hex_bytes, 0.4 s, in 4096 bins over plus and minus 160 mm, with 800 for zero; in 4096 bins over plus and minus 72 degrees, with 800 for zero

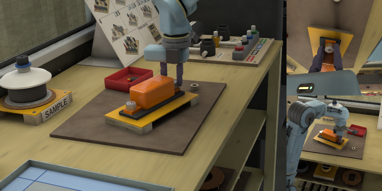R 60 405 1077, -1 100 0, 95 1 -30, 27. Camera 1331, -2 38 93, 100 6 0

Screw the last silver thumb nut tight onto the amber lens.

7AD7E9827802809C01BD7
